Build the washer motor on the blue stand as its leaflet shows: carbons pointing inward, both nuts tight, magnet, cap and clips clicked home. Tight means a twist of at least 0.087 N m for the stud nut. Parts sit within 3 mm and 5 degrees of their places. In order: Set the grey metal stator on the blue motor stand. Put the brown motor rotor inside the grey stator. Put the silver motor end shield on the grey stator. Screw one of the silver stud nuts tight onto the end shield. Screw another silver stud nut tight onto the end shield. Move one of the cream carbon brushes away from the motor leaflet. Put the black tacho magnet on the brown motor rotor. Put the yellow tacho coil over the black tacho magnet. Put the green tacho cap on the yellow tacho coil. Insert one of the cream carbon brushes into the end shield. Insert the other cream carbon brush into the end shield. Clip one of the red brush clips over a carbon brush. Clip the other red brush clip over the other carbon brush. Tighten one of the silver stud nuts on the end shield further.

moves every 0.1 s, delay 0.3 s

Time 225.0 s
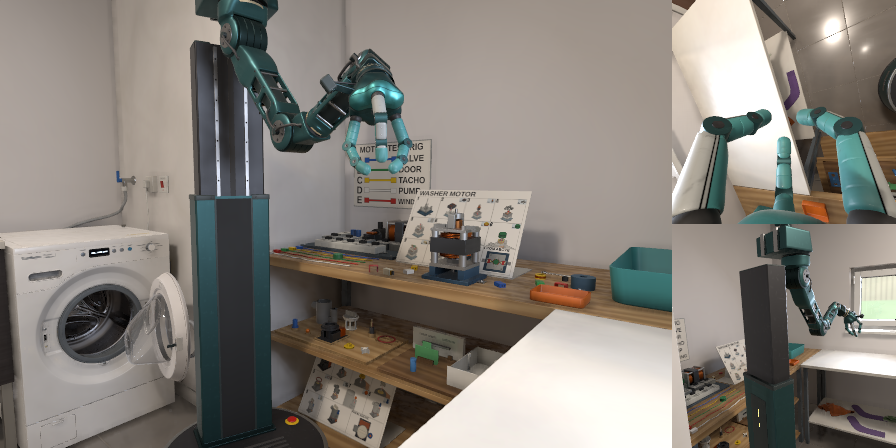C506 R518492422504591459502541591035t500474652i523513652m478513652e474471506

B500500538
B500500545
B500500551
R501501499 B500500557
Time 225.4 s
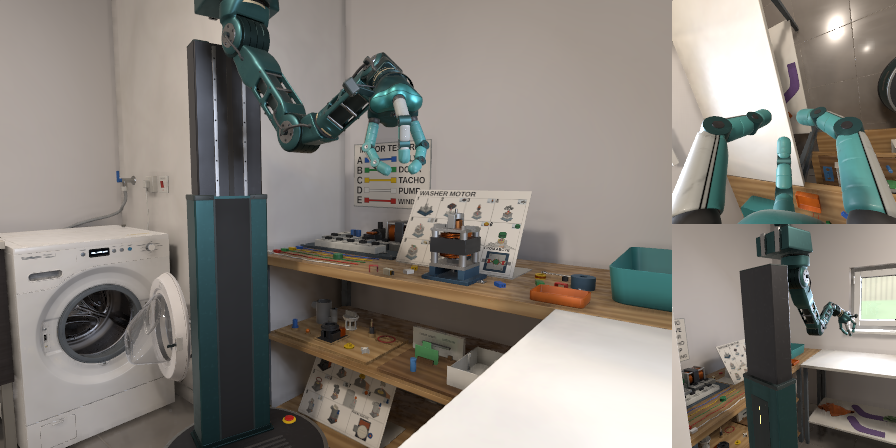C506 R529492430507591460495541591035t500474652i523513652m478513652e478471509

B500500561
R500499502 B500500566
B500500571
R500500501 B500500575
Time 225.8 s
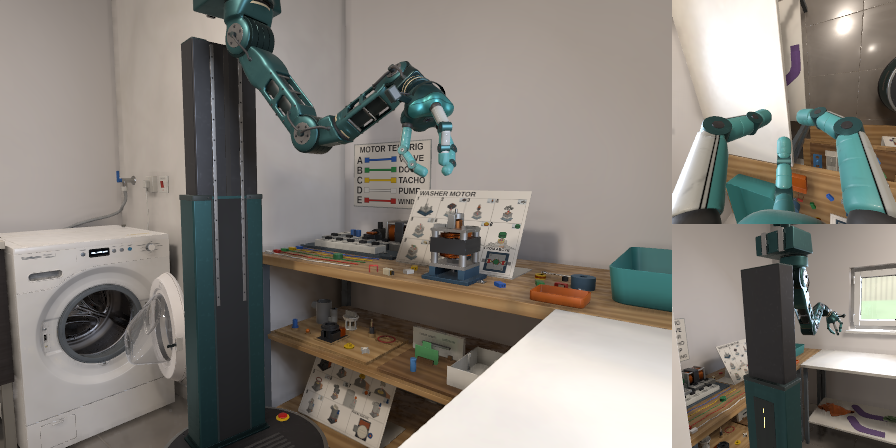C506 R548493446513591462482540590035t500474652i523513652m478513652e485471517

B500500579
B500500582
B500500584
B500500586
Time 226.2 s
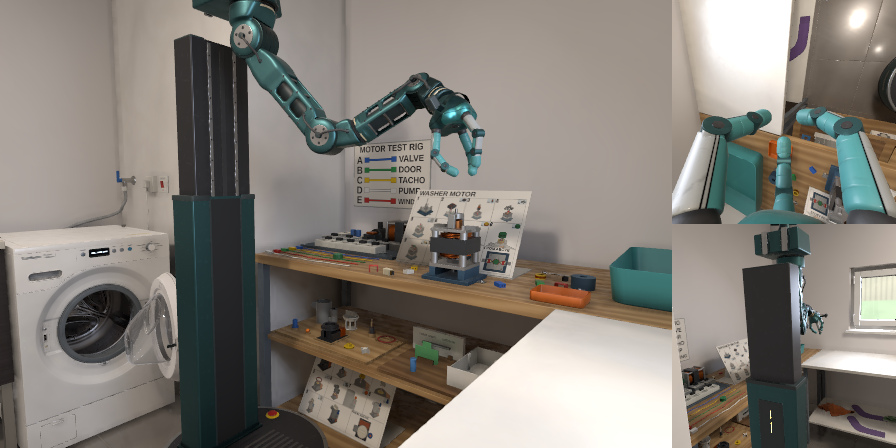C506 R570492474521591465464541584035t500474652i523513652m478513652e493471530

B500500588
B500500590
R500500500 B500500590
B500500590
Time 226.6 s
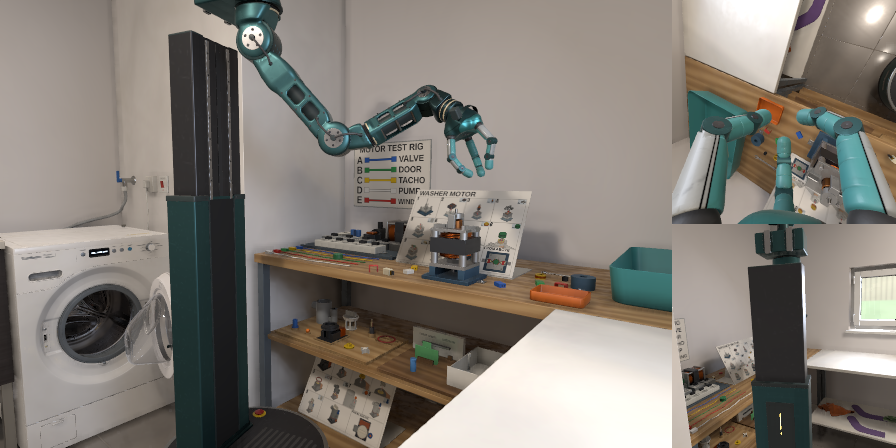C506 R587492511528591471444540573035t500474652i523513652m478513652e499471546

B500500589
B500500587
B500500585
B500500582
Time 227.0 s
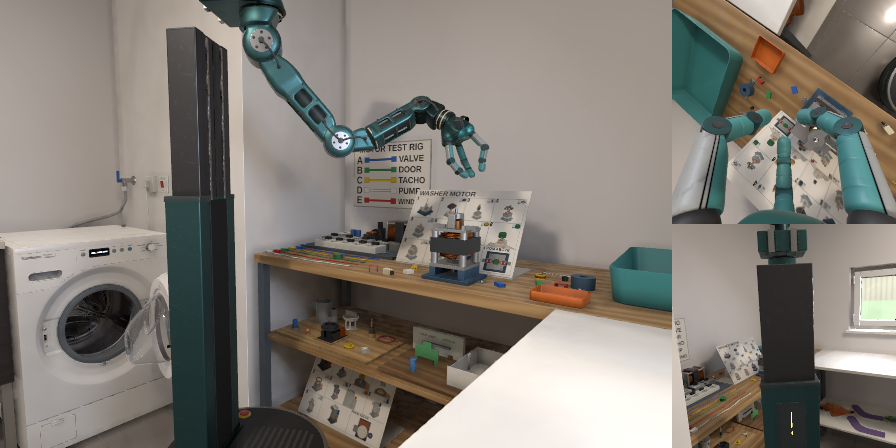C506 R595492554535591479428540556035t500474652i523513652m478513652e501471565

B500500580
B500500576
B500500571
B500500567
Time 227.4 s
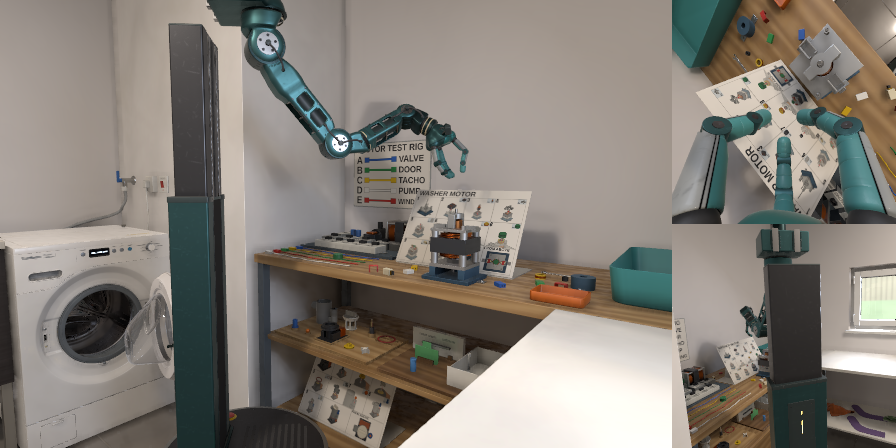C506 R592492595539591488416541537035t500474652i523513652m478513652e498471583

B500500562
R500500499 B500500557
B500500551
B500500545
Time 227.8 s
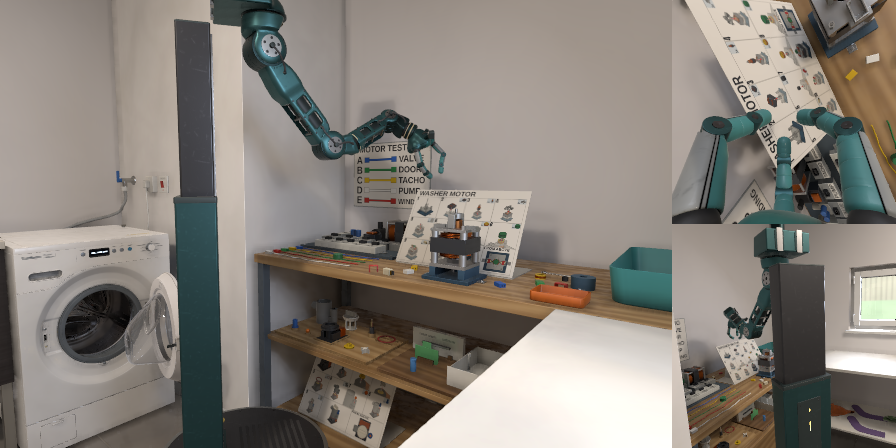C506 R582492627541591496411541519035t500474652i523513652m478513652e493471598

B500500539
R501500499 B500500532
B500500525
B500500518
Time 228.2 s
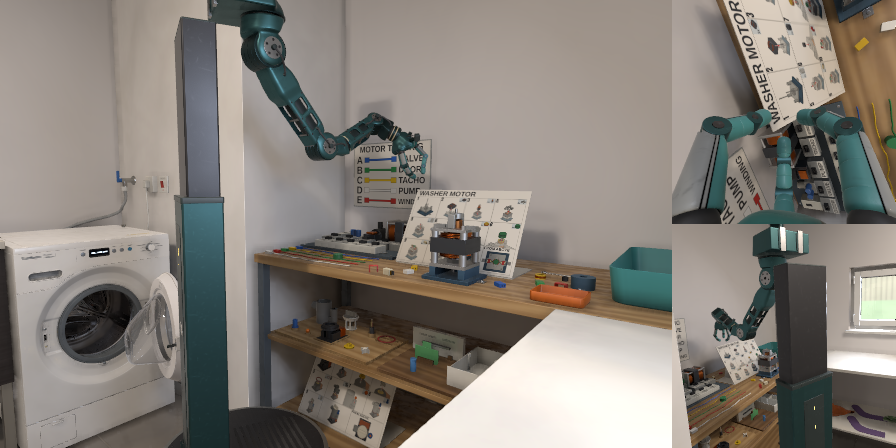C506 R572492649541591502409541506035t500474652i523513652m478513652e487471607

B500500511
R501499499
hold
R500500499
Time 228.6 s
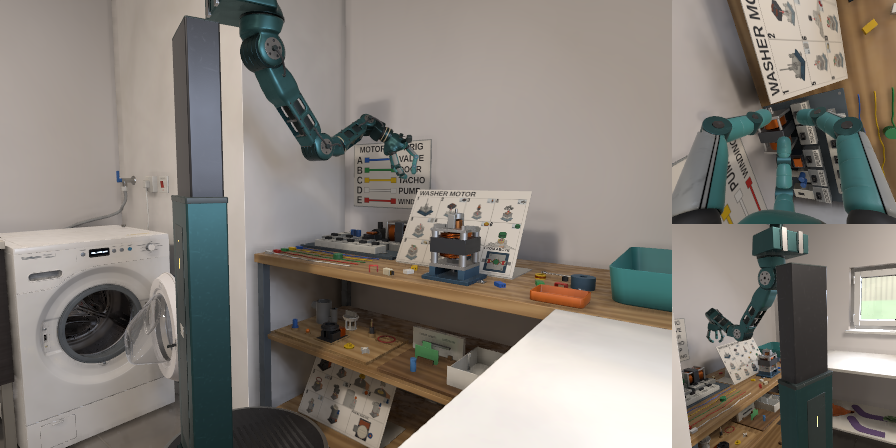C506 R566492658540591505409541500035t500474652i523513652m478513652e483471611

hold
hold
hold
R502490506498502503500
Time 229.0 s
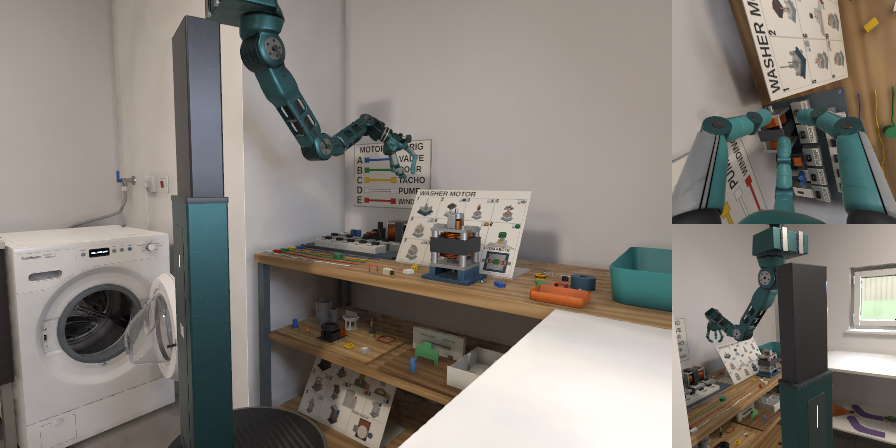C506 R566492658540591505409540500035t500474652i523513652m478513652e483471612

R504479512495503506500
R503467517494504507500
R501463519494503507500
R500459521495502505500
R500457520496500502500
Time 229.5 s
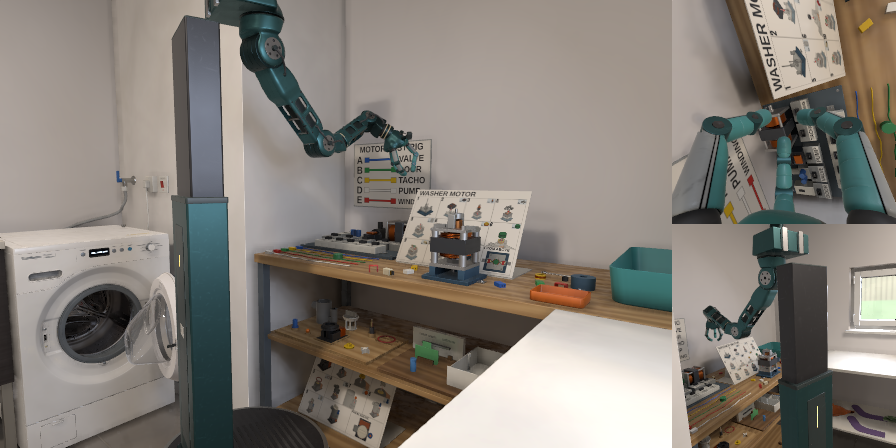C506 R566488660537593502407537501035t500474652i523513652m478513652e486466616

R501455521498497498500
R502455522500495496500
R502457523501494493500
R503459523501493491500
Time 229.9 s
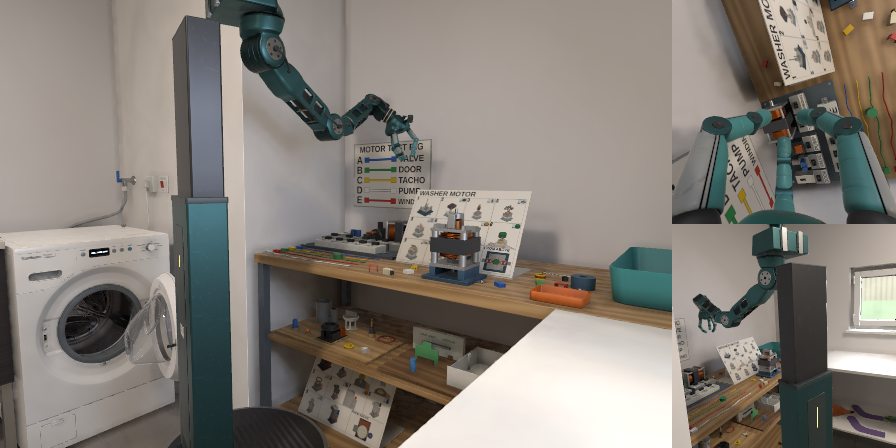C506 R567472668530595493405531501035t500474652i523513652m478513652e492451627

R504463522503492489500
R504464522504491487500
R503467521505490485500
R503468520505490484500
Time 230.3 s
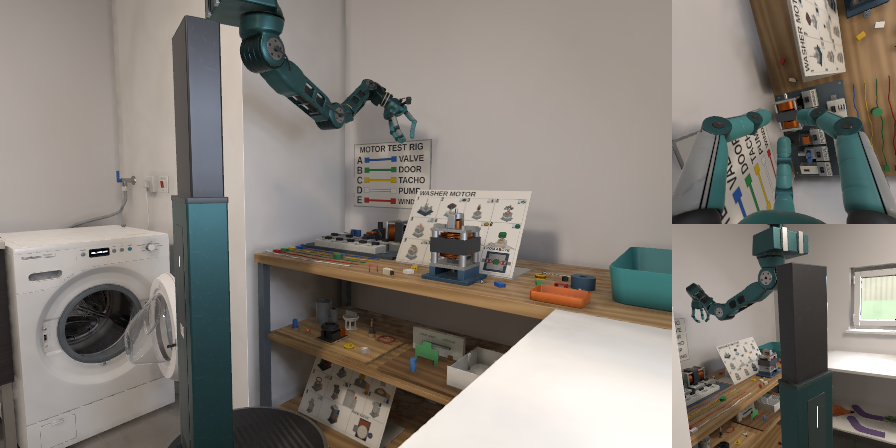C506 R568454678539592497408539493035t500474652i523513652m478513652e493441634

R502475515504492486500
R501482511503494489500
R500490506502497494500
hold
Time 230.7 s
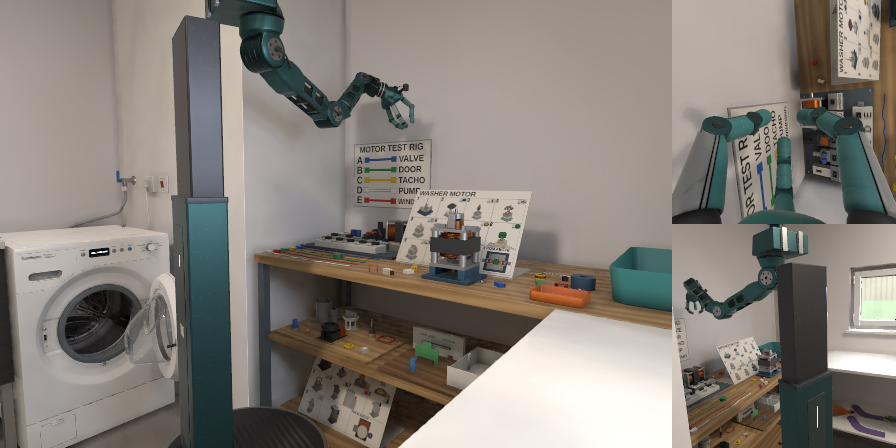C506 R570440687556582509419557485035t500474652i523513652m478513652e491441636

hold
hold
hold
R500503500e500504500
